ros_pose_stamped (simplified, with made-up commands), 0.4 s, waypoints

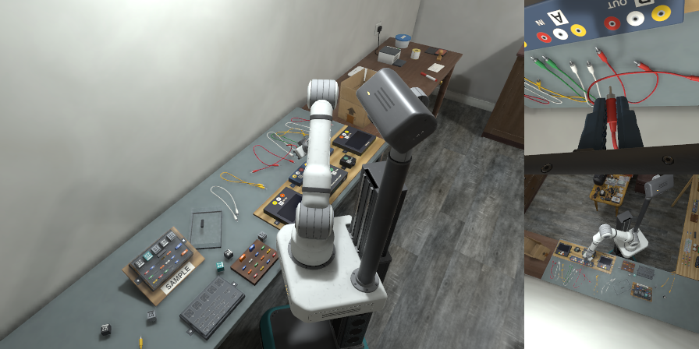R -41 -586 155, 17 -63 -75, 88 45 -17, 9. Base. Camera 314 731 1279, -9 -73 -68, -99 16 -4
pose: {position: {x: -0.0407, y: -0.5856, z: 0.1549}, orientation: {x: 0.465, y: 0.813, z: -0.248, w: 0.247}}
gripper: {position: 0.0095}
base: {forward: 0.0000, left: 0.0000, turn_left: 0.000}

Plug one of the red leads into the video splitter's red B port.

pose: {position: {x: -0.0519, y: -0.5761, z: 0.0996}, orientation: {x: 0.468, y: 0.784, z: -0.221, w: 0.342}}
gripper: {position: 0.0002}
base: {forward: -0.0003, left: 0.0000, turn_left: 0.000}
